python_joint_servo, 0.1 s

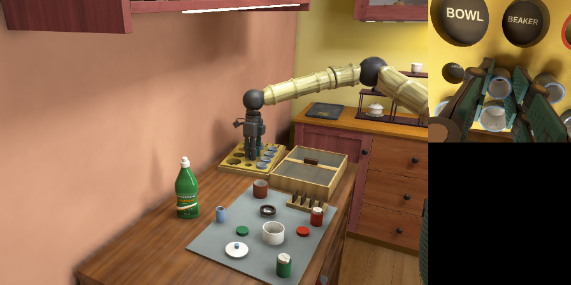R joints 110 41 63 89 106 78 42, 833 -248 810, -1 0 -100, 0 -100 0, 24. Torso joints 463. Camera 224 939 1408, 52 -77 -38, -83 -55 -2
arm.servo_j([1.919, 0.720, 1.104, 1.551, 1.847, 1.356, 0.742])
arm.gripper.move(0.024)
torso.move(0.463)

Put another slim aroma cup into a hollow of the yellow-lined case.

arm.servo_j([1.918, 0.719, 1.104, 1.551, 1.847, 1.354, 0.742])
arm.gripper.move(0.036)
